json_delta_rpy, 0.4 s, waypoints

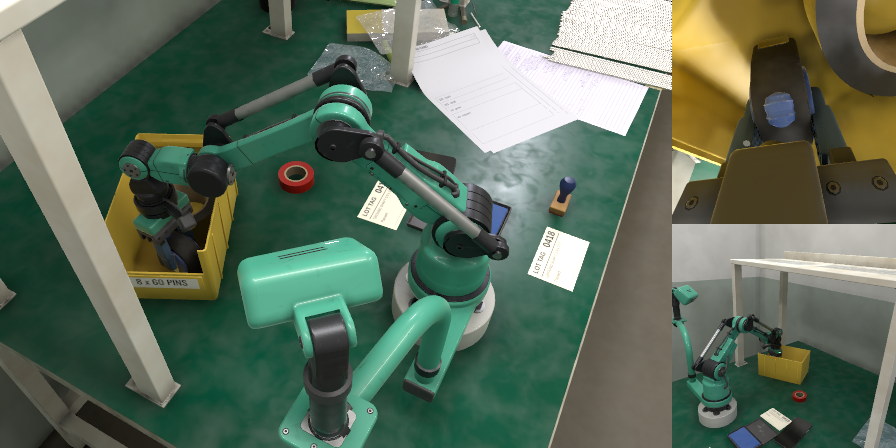R 377 122 44, -14 1 -99, -5 -100 0, 33. Camera -95 508 766, 31 -57 -76, -88 -48 0

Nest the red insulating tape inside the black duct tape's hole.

{"arm": {"position": {"x": 1.1, "y": 0.0, "z": 3.4}, "grip": 0.66}}
